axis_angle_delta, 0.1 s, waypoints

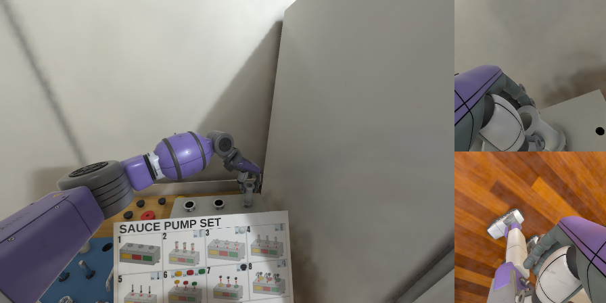R -28 -214 491, 75 43 -51, -60 12 -79, 30, tips 15 25 124, 21 69 125, 4 69 126, -12 70 122. L 619 26 978, 0 1 -100, -52 86 0, 22, tips 15 -28 124, 23 -65 125, 6 -65 125, -10 -43 56. Base. Camera 173 18 1353, 88 17 -45, 20 -98 0

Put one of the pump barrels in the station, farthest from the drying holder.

right position: 0.0 0.0 0.0; rotation: 0.65 -0.54 0.54 0.4; gripper: 3.0; thumb: 0.0 -0.1 0.0; index: 0.0 -0.1 0.0; middle: 0.0 0.0 0.0; ring: 0.0 0.1 0.0
left position: 0.0 0.0 -0.3; rotation: -0.57 -0.82 0.02 0.7; gripper: 0.7; thumb: 0.2 -2.1 -0.6; index: -0.2 1.3 -0.4; middle: -0.1 0.9 -0.3; ring: 0.0 0.0 0.0
base: 0.0 0.0 0.0
